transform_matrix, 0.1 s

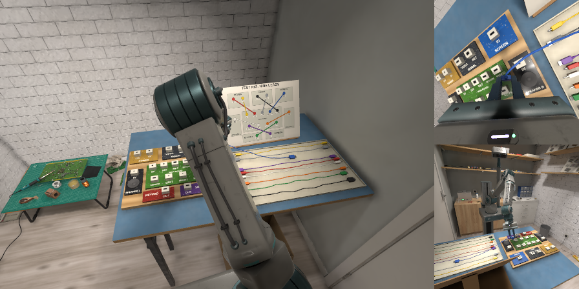R 617 -7 920, 32 13 -94, -47 -84 -28, 20. Base. Head -16 43. Camera 3 127 1549, 70 -20 -68, -28 -96 0
matrix: 0.821 -0.473 0.320 0.617 -0.532 -0.837 0.129 -0.007 0.207 -0.276 -0.938 0.920; gripper: 0.020
base: 0.000 0.000 0.000
head: -0.281 0.747

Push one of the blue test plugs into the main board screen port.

matrix: 0.847 -0.361 0.390 0.620 -0.414 -0.909 0.058 0.015 0.333 -0.211 -0.919 0.920; gripper: 0.000
